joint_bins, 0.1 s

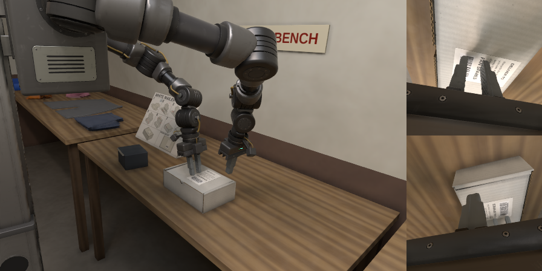R joints 78 13 -120 72 -44 5 53, 555 -106 142, -1 23 -97, -99 -15 -3, 0. L joints 68 7 -111 76 -49 -16 75, 488 19 99, 7 -20 -98, 99 16 4, 22. Torso joints 939. Base. Camera -41 -848 583, 51 80 -32, 85 -53 4

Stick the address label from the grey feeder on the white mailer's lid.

132 132 126 132 124 128 127 0 127 128 128 126 129 129 127 52 128 128 128 128
